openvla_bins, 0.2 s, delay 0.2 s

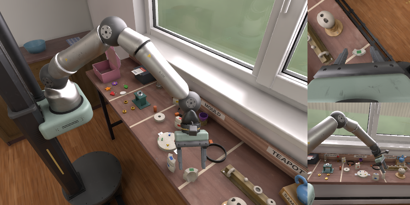R 135 221 670, 5 100 7, -100 5 2, 69. Base. Camera 689, -5 -77 -63

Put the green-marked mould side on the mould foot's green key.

129 139 137 128 125 126 160 128 128 128
